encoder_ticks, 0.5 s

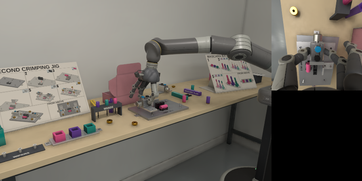R joints 10 67 -60 49 30 93 10, 726 -397 930, 15 -6 -99, 1 -100 6, 36, tips 0 -31 175, 30 95 176, 0 29 177, -30 94 176. Torso joints 690. Base. Camera 1395 465 1283, -55 -79 -27, -82 57 0
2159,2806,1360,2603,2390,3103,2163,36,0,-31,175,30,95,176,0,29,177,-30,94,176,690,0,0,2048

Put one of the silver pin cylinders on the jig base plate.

2155,2811,1365,2616,2399,3085,2165,21,0,12,154,30,95,176,0,-32,138,-30,94,176,690,0,0,2048
